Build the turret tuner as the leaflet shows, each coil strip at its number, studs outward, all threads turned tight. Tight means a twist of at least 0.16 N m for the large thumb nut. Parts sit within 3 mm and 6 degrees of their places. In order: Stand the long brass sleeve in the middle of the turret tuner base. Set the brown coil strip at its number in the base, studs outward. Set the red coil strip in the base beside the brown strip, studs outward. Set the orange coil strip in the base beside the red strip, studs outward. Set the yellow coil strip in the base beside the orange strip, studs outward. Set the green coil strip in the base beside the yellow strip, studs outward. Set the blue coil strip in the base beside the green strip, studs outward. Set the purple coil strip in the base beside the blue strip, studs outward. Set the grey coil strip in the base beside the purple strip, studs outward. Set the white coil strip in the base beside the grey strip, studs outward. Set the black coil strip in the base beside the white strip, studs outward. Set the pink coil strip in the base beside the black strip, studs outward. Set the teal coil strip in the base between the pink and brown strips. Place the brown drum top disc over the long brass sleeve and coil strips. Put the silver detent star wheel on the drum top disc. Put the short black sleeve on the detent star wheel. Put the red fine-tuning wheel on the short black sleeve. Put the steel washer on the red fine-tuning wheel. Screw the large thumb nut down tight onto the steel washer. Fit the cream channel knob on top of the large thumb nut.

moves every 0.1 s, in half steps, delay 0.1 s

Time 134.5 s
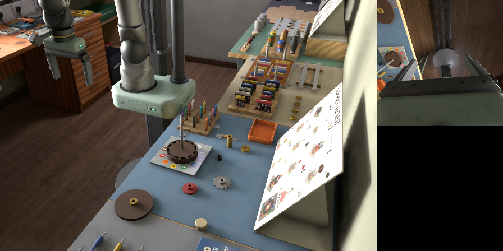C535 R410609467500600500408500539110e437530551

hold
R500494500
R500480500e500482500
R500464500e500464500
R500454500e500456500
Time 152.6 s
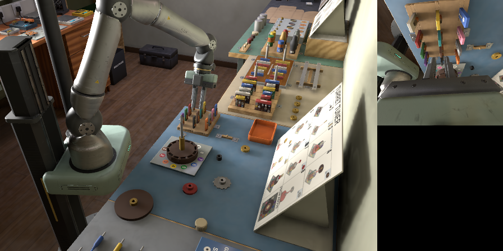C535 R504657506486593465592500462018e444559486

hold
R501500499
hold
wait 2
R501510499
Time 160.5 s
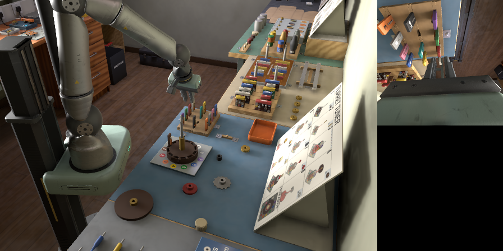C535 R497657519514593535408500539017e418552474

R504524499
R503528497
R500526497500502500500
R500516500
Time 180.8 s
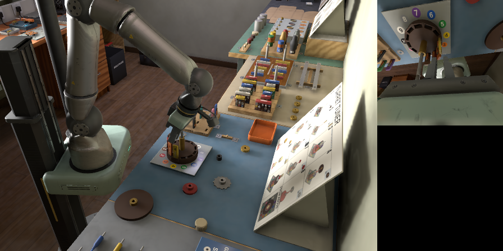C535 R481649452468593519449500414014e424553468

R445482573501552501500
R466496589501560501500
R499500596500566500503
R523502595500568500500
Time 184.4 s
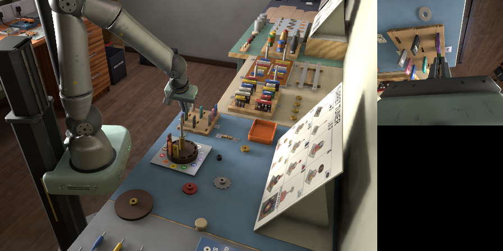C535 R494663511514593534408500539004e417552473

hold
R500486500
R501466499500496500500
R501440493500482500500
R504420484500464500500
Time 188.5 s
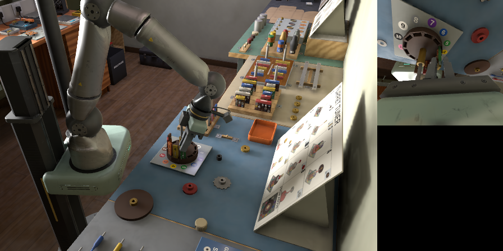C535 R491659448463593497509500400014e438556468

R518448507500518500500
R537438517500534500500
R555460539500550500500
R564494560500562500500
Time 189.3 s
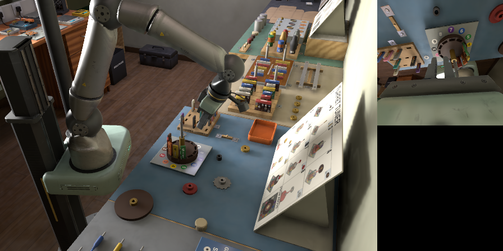C535 R507648466468593519447499415014e444558470

R524508585501578499500
R523508584501578499500
R523508587501576499500
R524508588503574500500
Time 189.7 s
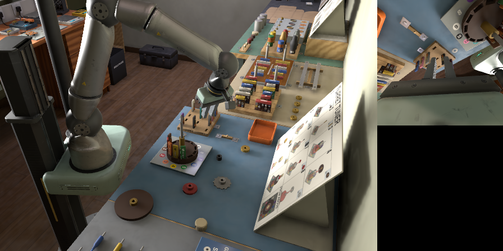C535 R513650484485593534409500459017e440557473

R527508591501572499500
R527510594500570500500
R524514594500560500500
R523516584501548499500
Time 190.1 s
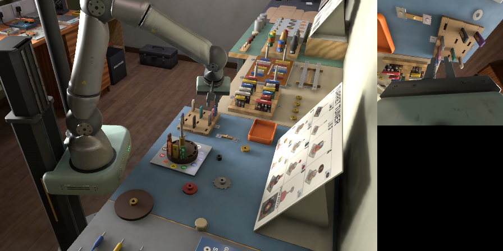C535 R519652505505593537401500513017e436555477

R516520560501532499500
R510520533500516500500
R506512511500506500500
hold
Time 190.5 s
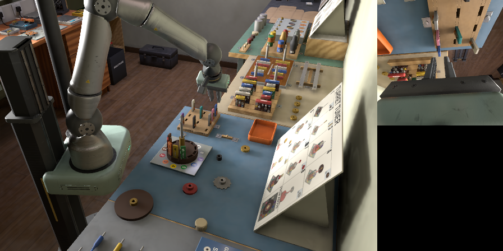C535 R523657518514593534408500539017e438556481

R499500499
hold
R500502500
R501510499
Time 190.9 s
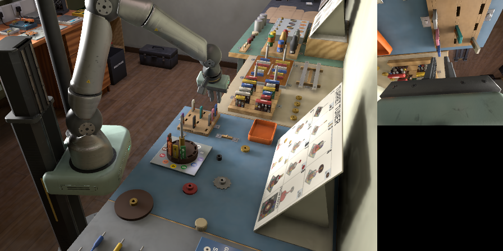C535 R523657518515593535408500539017e438556481

R501522496
R500528497
R501526499
R500514500
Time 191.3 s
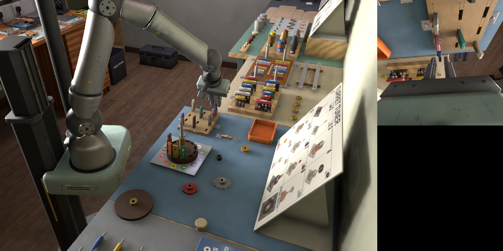C535 R523662518515593535408500539017e440557482

R500504500
hold
R500500500500500500482
hold
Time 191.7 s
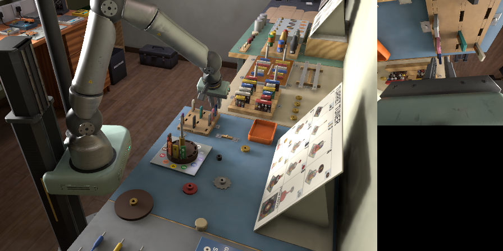C535 R523663518515593535408500539017e441557482

hold
hold
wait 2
R500484500
R500464500500496500500
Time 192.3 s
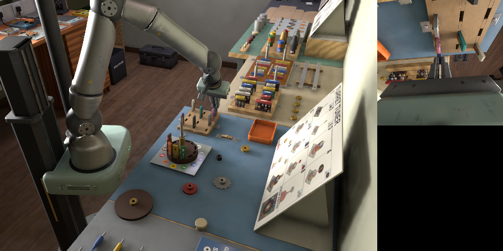C535 R523661518515593535408500539004e440557482

R499436496500478500500
R497414489500458500500
R490408476500440500500
R485416462500430500500
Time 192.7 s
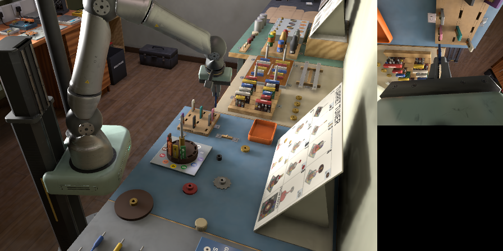C535 R522644515505593537401501510004e436556479

R478442443500422503500
R473470429499420501500
R473496426500418500500
R470510426500418500500
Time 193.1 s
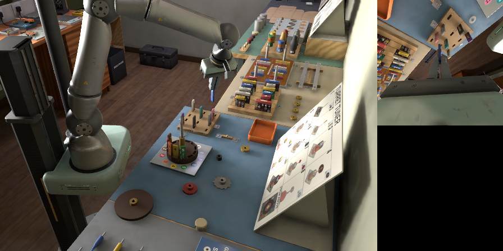C535 R516636501483593533413501452004e439556476

R473518426499418501500
R473520426499416501500
R473522429499416501500
R471520428499418501500
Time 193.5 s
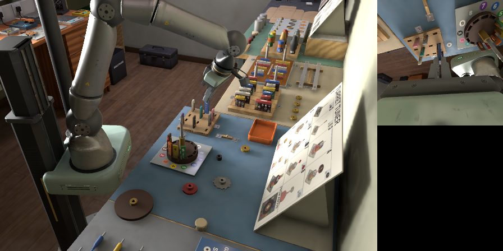C535 R511639486468593518451500413004e443558474

R471520425500418500500
R470522420500418500500
R468522416499420499500
R468524413499426499500
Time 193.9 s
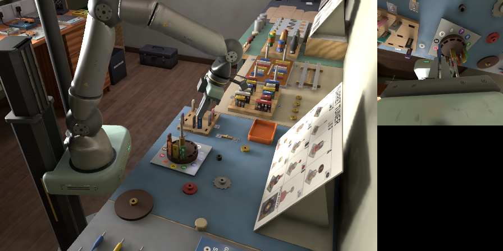C535 R504644469463593496512500401004e442557472

R467528415500434500500
R470534420500446500500
R479534447499466499500
R492530477499484499500
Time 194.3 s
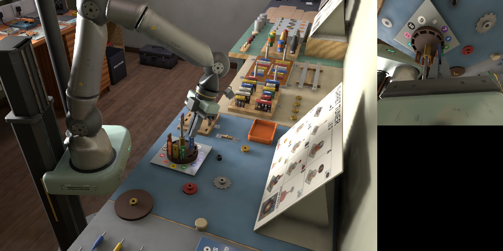C535 R497651451469593480555500416004e436555470

R497518494
hold
hold
R501500501
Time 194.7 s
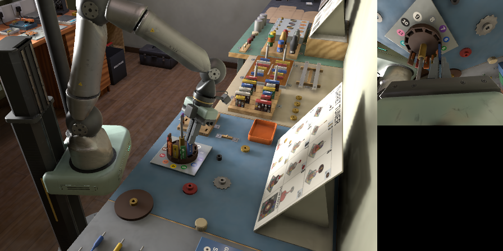C535 R496654450470593478558500419004e435555470

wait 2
R500508500
R500518500
R500522500
R500518500
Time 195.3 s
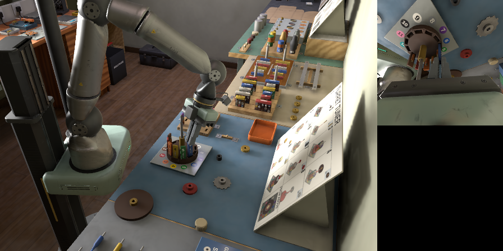C535 R496656450470593478558500419004e437555470

R501512501
hold
hold
hold
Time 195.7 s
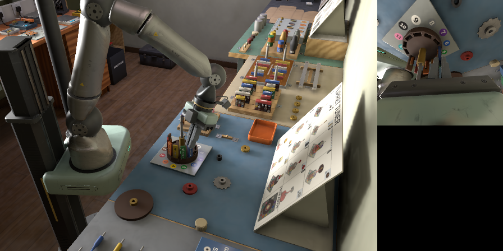C535 R496659450470593478558500419004e438556470

hold
R500502500500500500510
hold
hold
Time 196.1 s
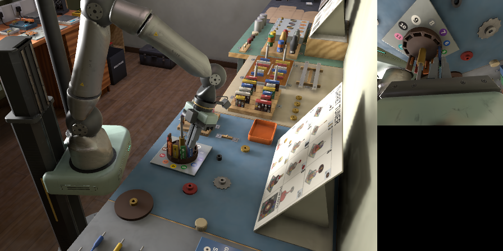C535 R496659450469593478558500419014e438556470

hold
R500492500
R500478500
R507458510500496500500
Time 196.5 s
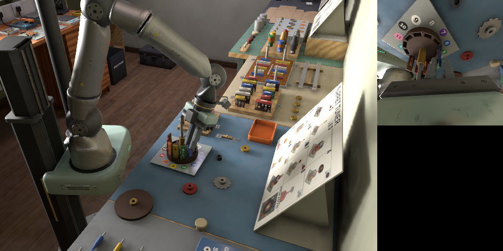C535 R496658450470593478558500419014e437555470

R518440524500490500500
R523450550500482500500
R523482581501474501500
R510508602501468501503
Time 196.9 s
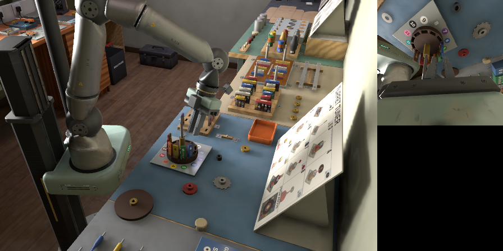C535 R500647458472593475566500425014e435555472

R489516609500464500500
R470516610500464500500
R462516607500464500500
R461518600500468500500
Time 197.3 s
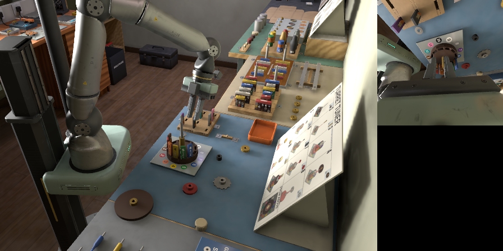C535 R498650479478593469582500443017e433555476

R462520593500476500500
R472522572500484500500
R484522544501492501500
R493518518503496500500
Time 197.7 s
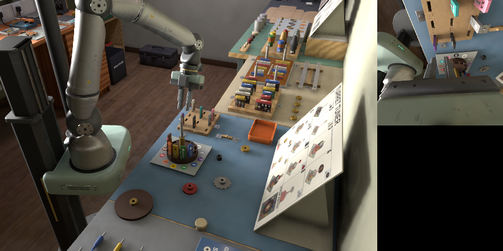C535 R490655499485592465592499460017e432555480

R497508506
R499500501500500500500
hold
hold
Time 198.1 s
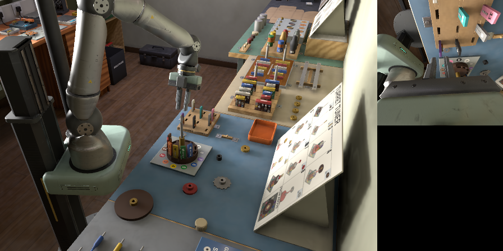C535 R489657502486593465592500462017e433555481

R501512499
R504524499
R503528500
R500524500e508502511
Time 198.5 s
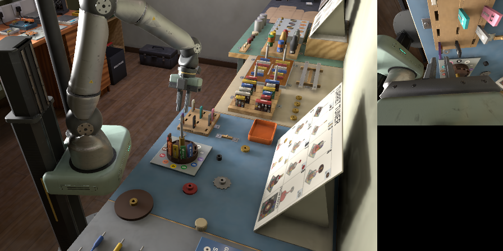C535 R490660502485593465592500462017e436556482

R500514500
hold
hold
R500500500500500500482
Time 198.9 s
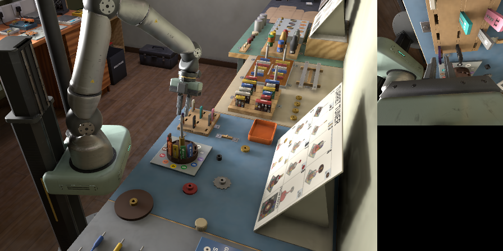C535 R490663502485593465592500461017e436556483

hold
hold
hold
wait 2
R500486500
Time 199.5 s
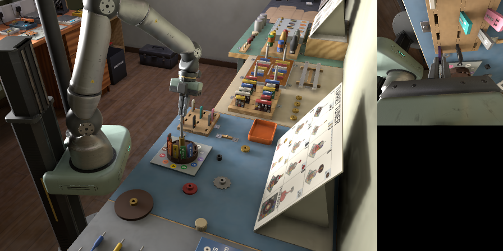C535 R490663502485593465592500461004e436556483

R501472496500506500500
R505468476500530500500
R510474459500558500500
R512480452500574500500
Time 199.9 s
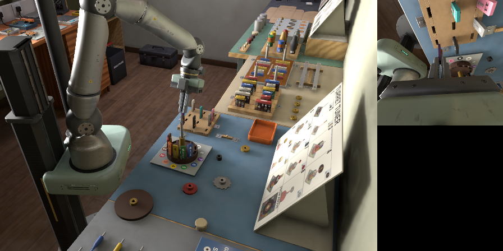C535 R491657497478593470581500441004e435555480

R510488453500580500500
R509490458500582500500
R509492461500584500500
R509494463500584500500
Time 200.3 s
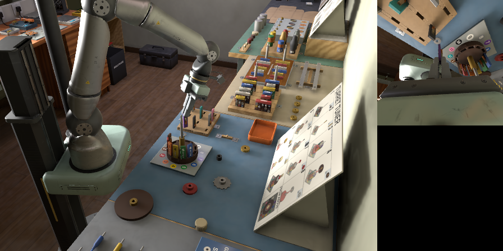C535 R493654487465593489530500405004e437555477

R510496465500582500500
R509494466500582500500
R507494465500584500500
R506496466500584500500
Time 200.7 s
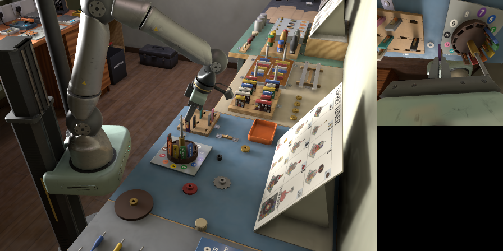C535 R495653480464593509474500403004e437555474

R507496468500582500500
R509494466500582500500
R509494463500584500500
R509494463500582500500
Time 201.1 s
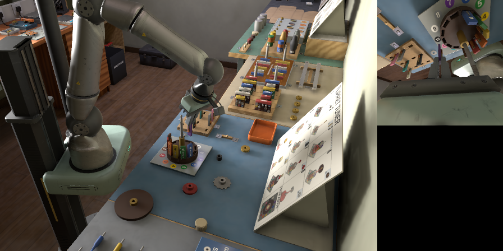C535 R497652472479593531416500446004e431554470

R508496462500582500500
R510496459500584500500
R510496456499582499500
R512500452499576499500
